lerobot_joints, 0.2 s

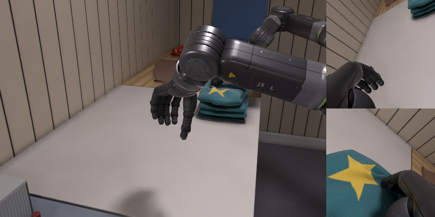R joints 116 59 -109 129 58 -79 89, 461 -236 96, 0 0 -100, 97 -25 0, 96, tips 15 -12 123, 21 106 124, 4 106 125, -13 107 122, -28 103 103. L joints 101 46 -76 54 114 -79 -58, 630 325 183, 8 -3 -100, -43 90 -6, 52, tips 15 -14 124, 21 -80 125, 4 -80 125, -13 -80 122, -28 -83 109. Torso joints 207. Base. Camera 597 944 479, 10 -92 -38, -99 -10 -1
{"right_j1.pos": 116.1, "right_j2.pos": 59.3, "right_j3.pos": -109.3, "right_j4.pos": 129.4, "right_j5.pos": 57.7, "right_j6.pos": -78.7, "right_j7.pos": 89.1, "right_grip.pos": 100, "right_thumb_x.pos": 14.6, "right_thumb_y.pos": -12.1, "right_thumb_z.pos": 122.8, "right_index_x.pos": 21.1, "right_index_y.pos": 105.5, "right_index_z.pos": 124.3, "right_middle_x.pos": 4.1, "right_middle_y.pos": 106.5, "right_middle_z.pos": 125.3, "right_ring_x.pos": -12.6, "right_ring_y.pos": 107.0, "right_ring_z.pos": 121.8, "right_little_x.pos": -28.0, "right_little_y.pos": 102.8, "right_little_z.pos": 103.1, "left_j1.pos": 100.7, "left_j2.pos": 46.2, "left_j3.pos": -76.0, "left_j4.pos": 53.6, "left_j5.pos": 114.3, "left_j6.pos": -79.2, "left_j7.pos": -57.6, "left_grip.pos": 54, "left_thumb_x.pos": 15.4, "left_thumb_y.pos": -13.5, "left_thumb_z.pos": 124.4, "left_index_x.pos": 20.8, "left_index_y.pos": -80.2, "left_index_z.pos": 125.1, "left_middle_x.pos": 3.9, "left_middle_y.pos": -80.4, "left_middle_z.pos": 125.2, "left_ring_x.pos": -12.6, "left_ring_y.pos": -80.4, "left_ring_z.pos": 121.8, "left_little_x.pos": -28.0, "left_little_y.pos": -83.0, "left_little_z.pos": 108.9, "t1.pos": 207.0, "forward.pos": 0.0, "left.pos": 0.0, "turn_left.pos": 0.0}

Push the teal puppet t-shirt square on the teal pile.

{"right_j1.pos": 115.9, "right_j2.pos": 59.3, "right_j3.pos": -109.4, "right_j4.pos": 129.0, "right_j5.pos": 57.7, "right_j6.pos": -78.3, "right_j7.pos": 88.4, "right_grip.pos": 100, "right_thumb_x.pos": 14.6, "right_thumb_y.pos": -12.4, "right_thumb_z.pos": 123.4, "right_index_x.pos": 21.1, "right_index_y.pos": 106.4, "right_index_z.pos": 124.3, "right_middle_x.pos": 4.1, "right_middle_y.pos": 107.3, "right_middle_z.pos": 125.2, "right_ring_x.pos": -12.6, "right_ring_y.pos": 107.2, "right_ring_z.pos": 121.9, "right_little_x.pos": -28.3, "right_little_y.pos": 104.3, "right_little_z.pos": 102.1, "left_j1.pos": 100.7, "left_j2.pos": 46.1, "left_j3.pos": -76.0, "left_j4.pos": 53.6, "left_j5.pos": 114.3, "left_j6.pos": -79.2, "left_j7.pos": -57.6, "left_grip.pos": 54, "left_thumb_x.pos": 15.4, "left_thumb_y.pos": -13.3, "left_thumb_z.pos": 124.4, "left_index_x.pos": 20.7, "left_index_y.pos": -80.4, "left_index_z.pos": 125.1, "left_middle_x.pos": 3.9, "left_middle_y.pos": -80.1, "left_middle_z.pos": 125.2, "left_ring_x.pos": -12.5, "left_ring_y.pos": -80.6, "left_ring_z.pos": 121.9, "left_little_x.pos": -28.0, "left_little_y.pos": -83.2, "left_little_z.pos": 108.8, "t1.pos": 207.0, "forward.pos": 0.0, "left.pos": 0.0, "turn_left.pos": 0.0}
